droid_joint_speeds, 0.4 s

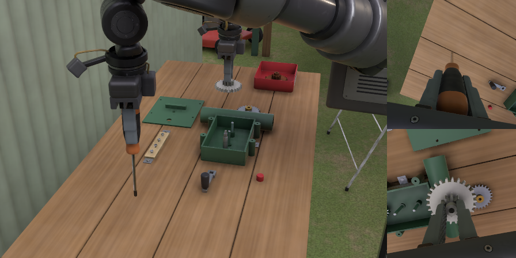R joints 101 33 -114 122 -70 -2 -8, 439 -225 152, 0 0 -100, 9 -100 0, 17. L joints 131 53 -128 117 -76 19 -14, 451 390 293, 0 0 -100, 30 -95 0, 29. Torso joints 804. Base. Camera 98 1060 721, 29 -82 -49, -94 -33 -1

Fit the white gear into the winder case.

[-0.05, -0.61, 0.13, 0.05, -0.01, -0.02, 0.67, 1.00, 0.01, -0.01, 0.01, 0.00, -0.01, 0.01, 0.00, 1.00, -0.006, 0.000, 0.000, 0.000]
